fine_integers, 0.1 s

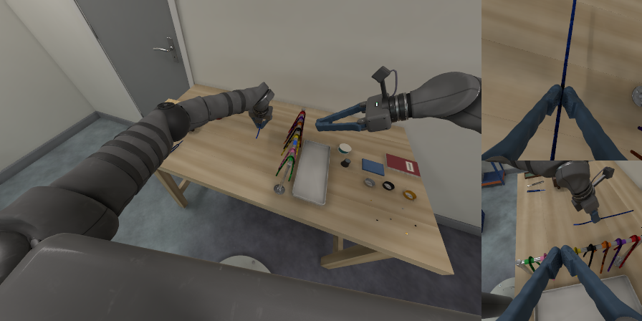R 532 -171 287, 27 74 -61, 95 -30 7, 0. L 757 21 75, 45 -4 -89, -10 -100 -1, 2. Camera 94 12 619, 60 10 -79, 17 -99 0
53206,-17113,28680,-19599,-14944,-10176,0,75723,2144,7491,30370,-1481,7220,201

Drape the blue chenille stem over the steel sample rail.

53213,-17112,28678,-19610,-14945,-10171,0,74851,3225,10480,29527,-4428,7327,0
